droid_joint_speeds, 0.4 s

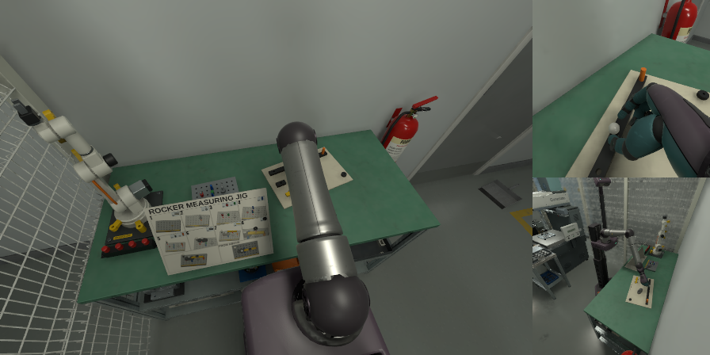R joints 3 79 -13 70 46 -15 32, 740 -165 78, 52 19 -83, 34 -94 0, 16, tips 15 25 124, 15 69 125, 6 44 74, -10 40 66, -21 39 59. Torso joints 909. Base. Head -11 53. Camera 17 139 927, 59 -12 -80, -20 -98 0

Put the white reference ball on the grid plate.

[-0.02, 0.04, -0.02, -0.05, 0.04, 0.02, -0.01, 0.92, 0.000, 0.012, 0.000, 0.000, -0.011, 0.000, 0.000, 0.000, 0.000, 0.000, 0.000, 0.000, 0.000, 0.000, 0.000, 0.000, 0.000, 0.000, 0.000, 0.00, 0.00]
